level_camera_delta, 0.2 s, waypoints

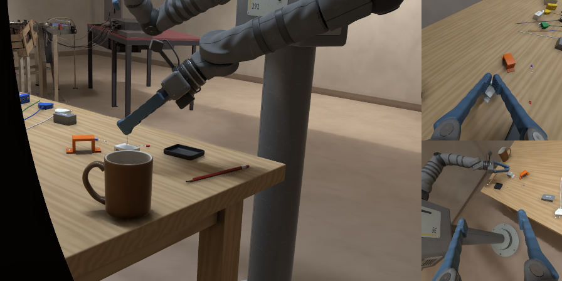R -207 30 1593, 42 60 -68, -89 43 -18, 124. L -164 289 1098, -76 65 -5, 6 15 99, 3. Camera 1169, 1 27 96, 100 -5 0

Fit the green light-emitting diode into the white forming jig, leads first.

L500502500500500500499
